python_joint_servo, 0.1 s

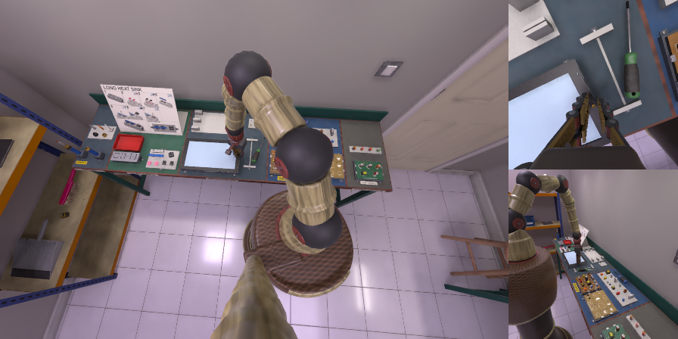R joints -15 37 40 89 -1 14 58, 524 128 40, 0 0 -100, -67 -74 0, 17. Torso joints 423. Base. Camera 33 179 1054, 34 -10 -93, -27 -96 0
arm.servo_j([-0.255, 0.640, 0.696, 1.553, -0.016, 0.246, 1.005])
arm.gripper.move(0.017)
torso.move(0.423)
base.move(0.000, 0.000, 0.000)

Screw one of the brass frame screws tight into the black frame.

arm.servo_j([-0.260, 0.643, 0.692, 1.551, -0.015, 0.248, 0.494])
